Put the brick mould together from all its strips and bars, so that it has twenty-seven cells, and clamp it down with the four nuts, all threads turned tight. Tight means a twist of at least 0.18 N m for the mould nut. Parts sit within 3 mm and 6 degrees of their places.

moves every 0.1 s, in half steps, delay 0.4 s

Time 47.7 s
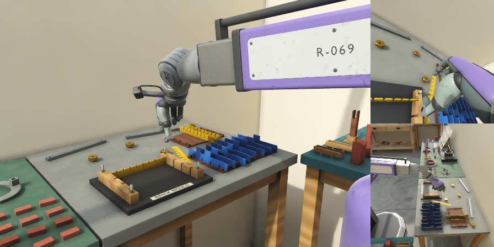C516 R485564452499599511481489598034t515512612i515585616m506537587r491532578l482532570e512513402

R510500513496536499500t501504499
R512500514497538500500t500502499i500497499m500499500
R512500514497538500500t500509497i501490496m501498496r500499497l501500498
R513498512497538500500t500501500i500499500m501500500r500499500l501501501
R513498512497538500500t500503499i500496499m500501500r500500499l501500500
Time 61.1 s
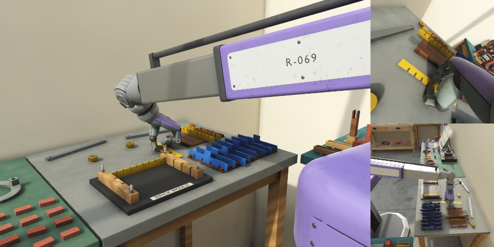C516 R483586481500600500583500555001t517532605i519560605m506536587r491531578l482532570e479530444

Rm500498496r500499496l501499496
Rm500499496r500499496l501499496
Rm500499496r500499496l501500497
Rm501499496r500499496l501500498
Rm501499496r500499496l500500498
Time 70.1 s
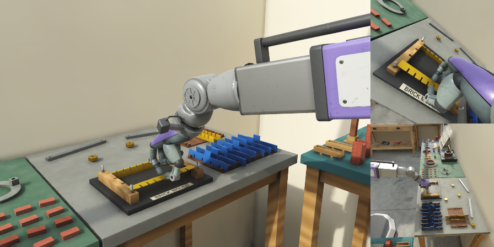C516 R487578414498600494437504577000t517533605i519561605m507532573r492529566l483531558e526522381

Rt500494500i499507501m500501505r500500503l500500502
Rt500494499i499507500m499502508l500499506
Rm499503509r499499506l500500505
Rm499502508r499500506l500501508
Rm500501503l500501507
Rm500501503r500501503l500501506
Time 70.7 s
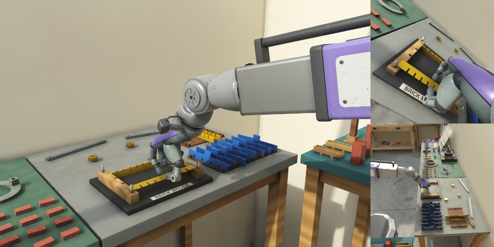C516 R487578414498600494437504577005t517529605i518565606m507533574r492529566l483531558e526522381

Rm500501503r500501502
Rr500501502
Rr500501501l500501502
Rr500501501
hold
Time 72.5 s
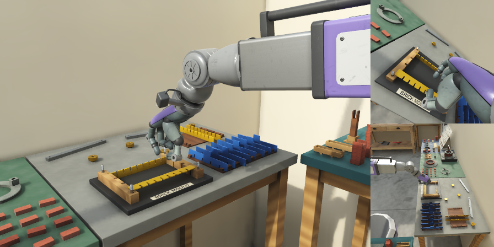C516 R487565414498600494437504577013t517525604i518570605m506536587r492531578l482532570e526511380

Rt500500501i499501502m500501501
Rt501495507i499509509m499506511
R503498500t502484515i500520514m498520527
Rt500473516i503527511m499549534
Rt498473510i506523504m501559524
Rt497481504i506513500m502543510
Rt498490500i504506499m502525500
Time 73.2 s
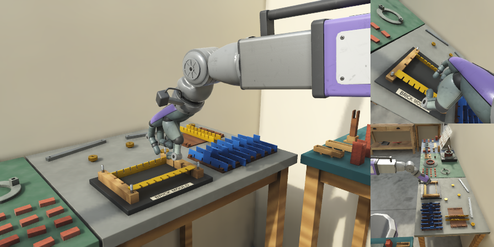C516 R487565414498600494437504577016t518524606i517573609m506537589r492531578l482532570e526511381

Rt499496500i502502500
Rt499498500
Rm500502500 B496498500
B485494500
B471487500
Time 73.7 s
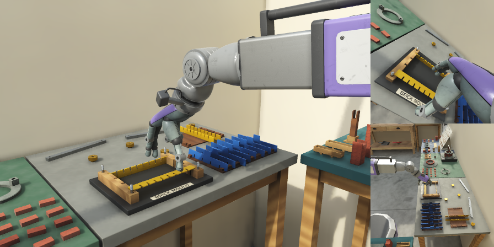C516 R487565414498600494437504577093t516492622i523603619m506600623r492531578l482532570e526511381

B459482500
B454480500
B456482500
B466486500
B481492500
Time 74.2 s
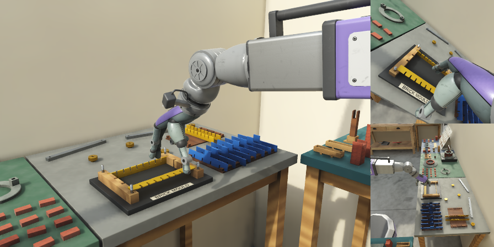C516 R490566412499600494437504577093t515490622i524604619m507605623r492531578l482532570e532511377

hold
hold
hold
hold
R503496500502500501500t500501500
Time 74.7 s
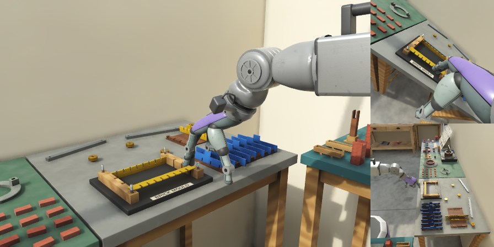C516 R509564398498600494437503577093t515490622i524604619m507605623r492531578l482532570e548511364

R499498502505500504500t500504500i500497501m500496500
R493498502510500507500t500508500i500494502m500493500
R489498504516500512500t500510500i500491503m500490500
R488498506519500514500t500511500i500490503m500489500
R487500508521500516500t500511500i500489502m500489500
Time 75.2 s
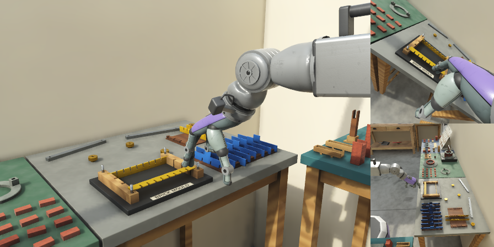C516 R509565398498600494437503577093t515490622i524604619m507605623r492531578l482532570e548511364

R484500508521500516500t500511500i500489501m500489500
R485500506521502516500t500510500i500489501m500489500
R487500508521502516500t500507500i500490500m500489500
R487498508521500516500t500506500i500489500m500489500
R486500509521500516500t500505500i500491500m500489500
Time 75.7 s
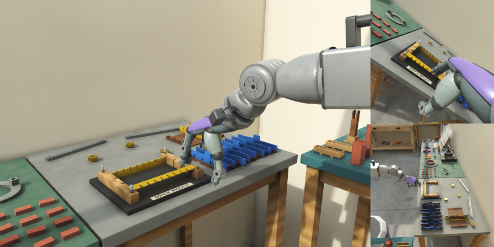C516 R505565400488599508437486577072t515504622i524591622m506591623r492531578l482532570e550515360

R486500509521500516500t500506500i500491500m500489500
R486500509521500516500t500507500i500494500m500495500
R487498508521500516500t500507500i500493500m500495500
R488500506519500514500t500508500m500497500
R488500506516500512500t500505500
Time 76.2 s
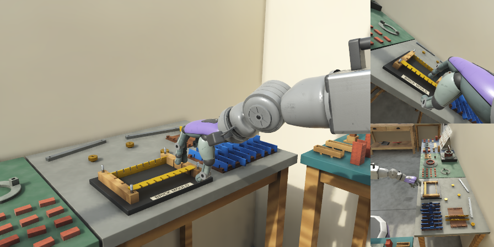C516 R500565403475593526441464573043t515516622i524574623m506574623r492531578l482532570e550523356

R489500504514502511500t500505500
R491500506513502512500t500503499i500498500m500498500r500500499
R490500507516500515500i500501500m500501500
R486502509519500514500t499502500i500501500m500500499
R486508505516500512500m500501500
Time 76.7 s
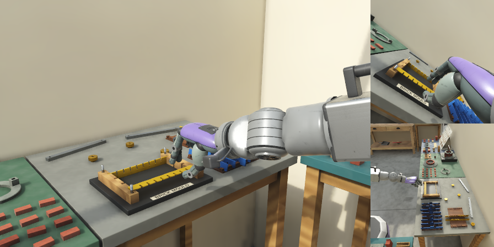C516 R496565406465584541447446565024t515526622i524565623m506566623r492531578l482532570e550531354

R490518503511500508500
R497516500
R502510501i500499500
R503502500500500503500
hold
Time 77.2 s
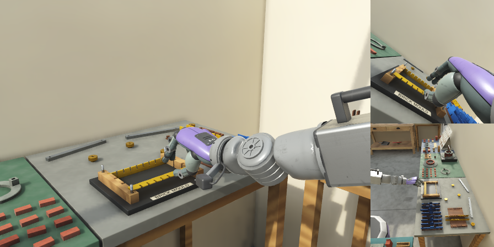C516 R492567408457573553454432556021t515530622i524565623m506565622r492531578l482532570e548540353

hold
R497504508i500501500
R493512512
R491518516i500501500
R492516514i500499500
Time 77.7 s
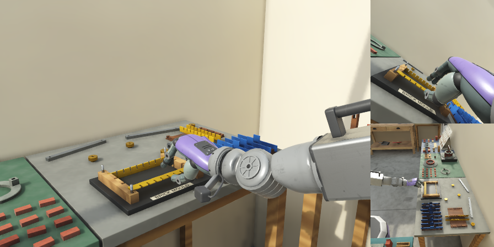C516 R491569408455570554455429555020t515530622i524565623m506566623r492531578l482532570e547544353

R493512512i500499500
R494510511
R494510508
R495508506i500501500
R499504504
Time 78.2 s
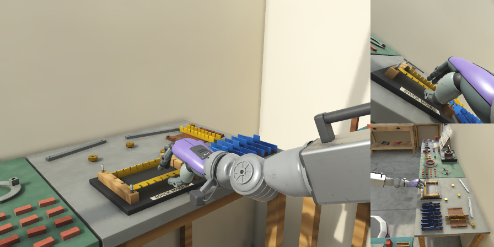C516 R489572411455570554455429555021t515530622i524565623m506566623r492531578l482532570e545547356

hold
hold
Rt500503500i500497500m500498500
Rt500506500i500494499m500495500
Ri500494499m500495500
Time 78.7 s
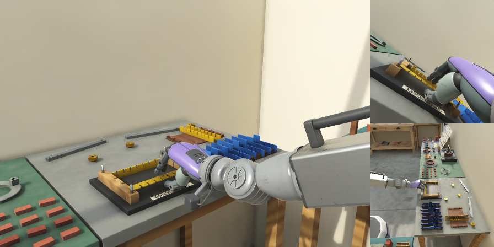C516 R487575413455570554455429555020t515530622i524565623m506566623r492531578l482532570e543549358

Rt500505500i500495499m500495500
Rt500505500m500495500
Rt500505500i500498500m500495500
Rt500505500m500499500
Rt500500499i500498499
Ri500496499
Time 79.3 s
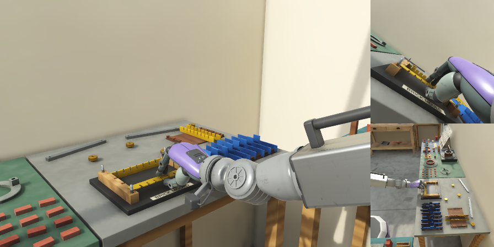C516 R487575413455571554455429555009t515536622i524559622m506560623r492531578l482532570e543549358

Rt501511496i499496499m499492497
Rt504529486i497488496m499484493r500499496l501499497
Rt507541473i495480492m498477487l501499496
Rt508539471i495476489m497474484r500499496l502499496
R501502498500498497500t507536474i494475489r500499496l502500496
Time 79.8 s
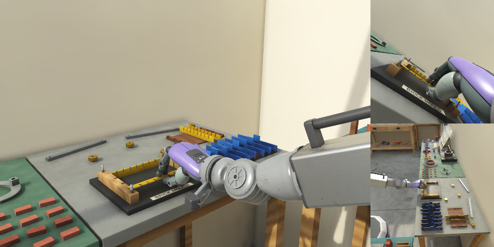C516 R487575413455570555455429555005t515538622i524557622m507559623r492531578l482532570e543549358

Rt506535475m497473483r500499496l501500496
Rt506534475i494474488r500499496l501499496
Rt507534475r500499496l501499496
Rr500499496l501500496
Rt507534476r500499496l500500497
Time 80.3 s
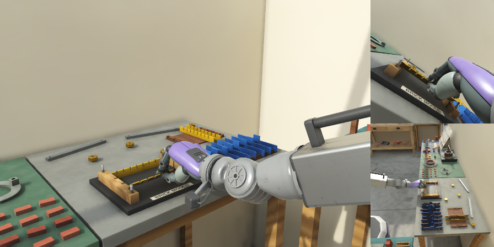C516 R487575413455570555455429554000t516546620i525558622m507558623r492530574l483531565e543549358

Rr500499496
Rr500500496l500500498
hold
hold
Rt507533477r500501497
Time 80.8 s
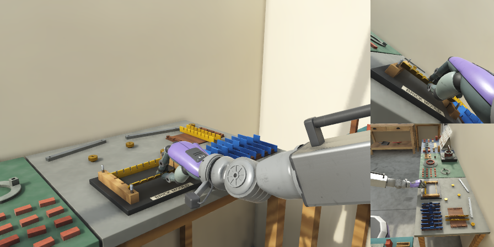C516 R487575413455571554454429554000t515546620i523558622m506558623r492529568l484531559e543549358

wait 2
R504488501
R504474501
R503460500
R503456500
R503460500
R503466500
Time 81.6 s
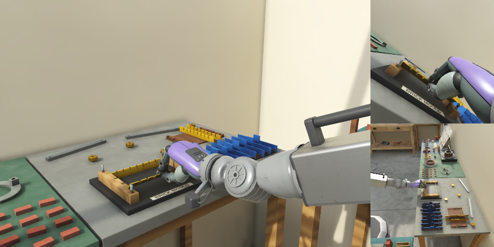C516 R487574413455571554454429554000t514546620i523557622m506557623r493529564l483531556e543548358

R503478500
R503490500
hold
Rt507532478i495474488m498474483r499500499
hold
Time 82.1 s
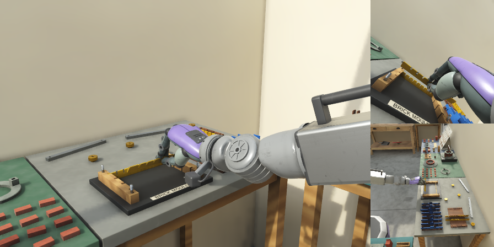C516 R487565413455571554454430554000t514546620i523557622m506557623r493529564l483531556e544540357

hold
R499498504495502496500
R496498509490502493500
R495496514487500490500
R493496512487498490500
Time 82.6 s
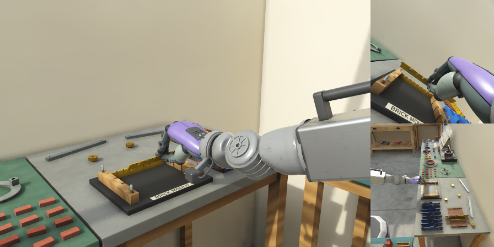C516 R487564413455571554454430554000t515546620i524557622m506557623r492529564l483531556e544539357

R492496514487500490500
R490494513487500490500
R492494514486500489500
R489494514485500486500
R488496516484498485500
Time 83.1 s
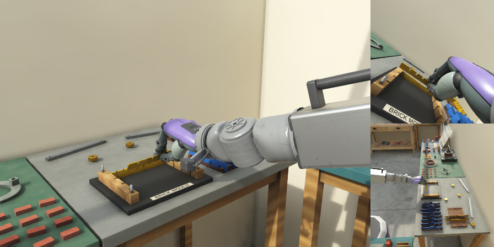C516 R486564415460578548450437560000t515545620i524556622m506557623r492529564l483531556e541535361

R484498518479498484500
R480496523474498481500t506532479m497474482
R477496528471498476500
R477496528469498474500
R480502527471498478500
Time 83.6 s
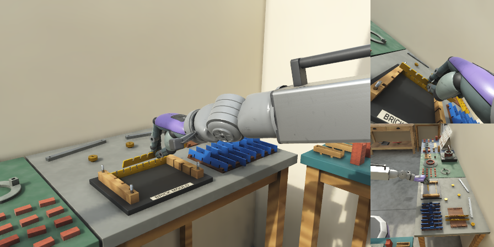C516 R483563418468586539445449566000t515545620i524556622m506557623r492529564l483531556e536528367

R483516522476498482500
R490528517485500486500
R497532508493500492500
R502524501
R504512498
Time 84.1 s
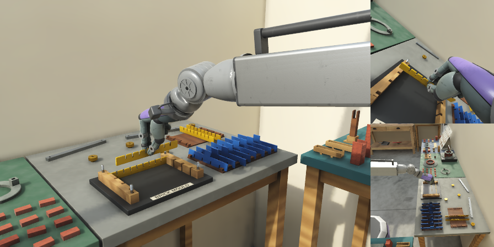C516 R478564424485598516437478574000t515545620i524556621m507556623r492529564l483531556e524517382

R503502500
hold
Rt507532480i494474488
hold
hold
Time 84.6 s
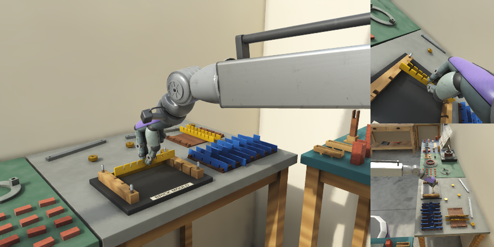C516 R476571426493600507435490576000t515545620i524556621m507556623r492529564l483531556e519520387

R504496498500502503500t508534478i495477488
R504496498504504505500
R504498498506504505500
R504498498506504505500
R504498498505504504500
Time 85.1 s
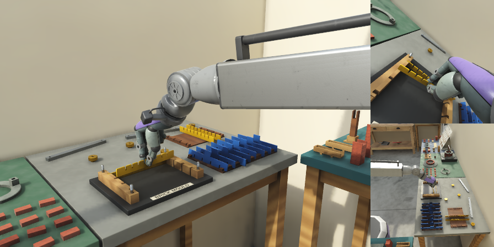C516 R476571426493600507435490575000t514544621i523554621m507556622r492529564l483531556e519520387

R503498500505504504500
R503500500505504504500
R504500498505502504500
R504498498503502502500
hold
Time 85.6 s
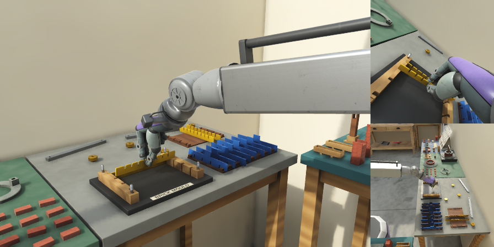C516 R476571426490599511438485577000t514544621i523554621m507556622r492529564l483531556e520522385

hold
R502498501498502499500
R502498501497506498500
R499498502495508496500
R500498500495506496500
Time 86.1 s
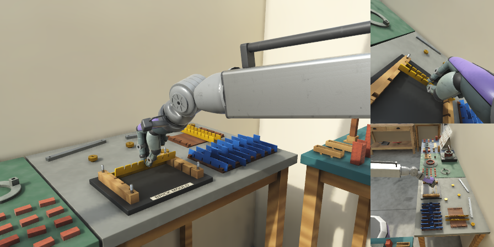C516 R476572426488598514440481578000t514544621i523554621m507556622r492529564l483531556e521523383

R502502501
R503506500
R503508500
R501508498
R503510500
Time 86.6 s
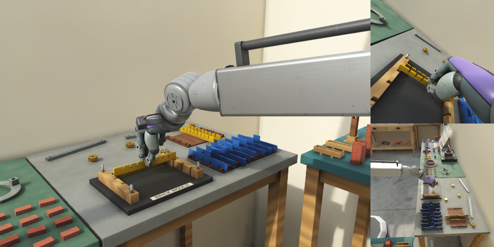C516 R476572427491599512444485581000t514544621i523554621m507556622r492529564l483531556e518522384

R503514500
R503514500
R503512500
R503508500
hold
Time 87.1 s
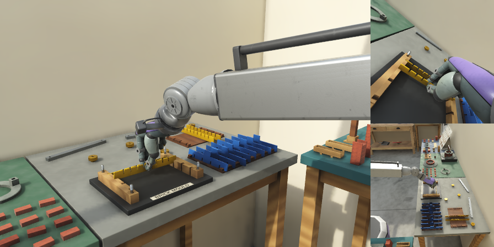C516 R476574427491599511444485581000t514544621i523554621m507556622r492529564l483531556e518525384

hold
hold
hold
Rt505519491i497488495m498486493
R504496498t500499500i500499500m500499500r500500501
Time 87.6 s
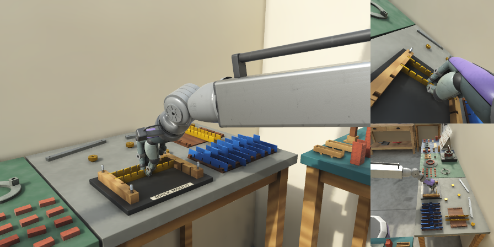C516 R476578427491599512443485581000t514544621i523554621m507556622r492529564l483531556e518527384

Ri500501500m501500500r500500499
R503496500m502500499r500500499
R503484500t501500500i500500499m501500499r500500499
R501470498t500499500i500501500m501501499
R503452500t501495500i500504501m501505500r500500501l500500501
R503442500t501490500i500508501m500507500r499501506l500500505
R503450500t501492500i500506501m499505500l500499507
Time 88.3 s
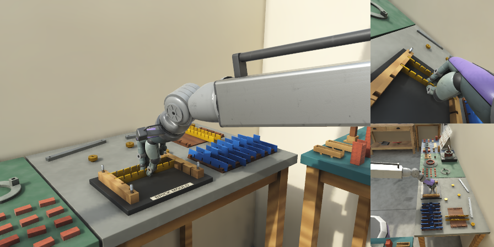C516 R476578427491599512444485581001t514542621i524557622m506558623r492529564l483531556e518527384

R503466500m499501500l500501509
R502482501t500499500i500499500r500500506l500501505
R503490500r500500505l500501504
Ri500499500m500499500r500501504
Rl500501502
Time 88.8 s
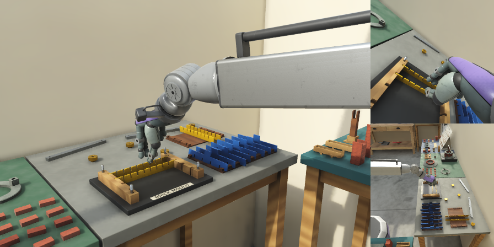C516 R476567426491599512444485581015t515533621i524563623m507564623r492529569l483530560e518518384

Rr500501502l500502505
hold
R503498500l500501502 B501500500
Rl500500501 B506502500
B516506500
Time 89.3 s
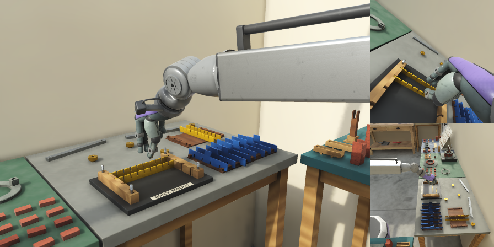C516 R476565426491599512444485581015t515532621i524562623m506563623r492530576l482531567e518516384

B527510500
B537513500
B546516500
B552519500
B556521500
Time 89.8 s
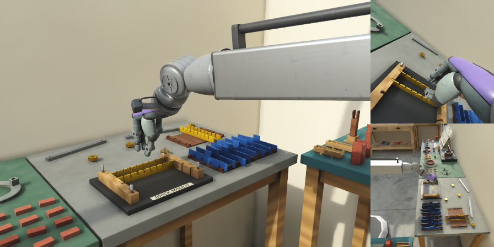C516 R473564429491599512444485581015t515532621i524563623m506563623r492531578l482532570e516516386

B557521500
B555520500
B552519500
B546516500
B537513500
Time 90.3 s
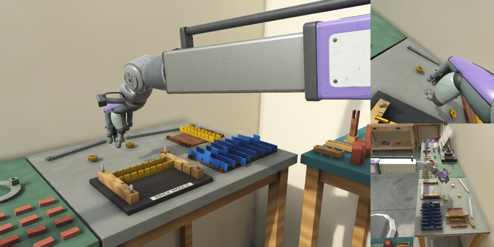C516 R451565447491599512444485581015t515532621i524563623m506563623r492531578l482532570e496516402

B527510500
B516506500
hold
hold
hold
